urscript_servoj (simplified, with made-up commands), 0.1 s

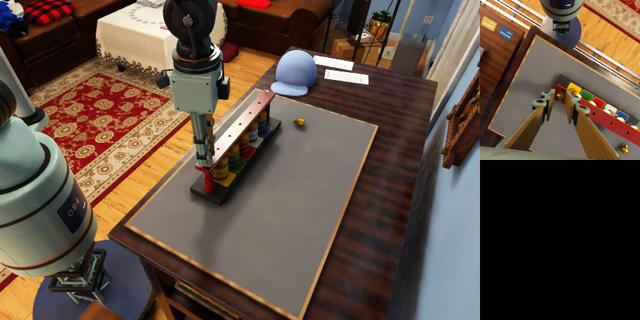R joints 1 18 133 0 29 6, 542 -5 170, 0 0 -100, 12 99 0, 27. Torso joints 186. Camera 622 -562 707, 0 70 -71, 100 0 0
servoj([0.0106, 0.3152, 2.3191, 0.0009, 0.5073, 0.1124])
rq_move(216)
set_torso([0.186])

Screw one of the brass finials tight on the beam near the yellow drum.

servoj([0.0106, 0.3166, 2.3201, 0.0014, 0.5046, 0.4745])
rq_move(230)
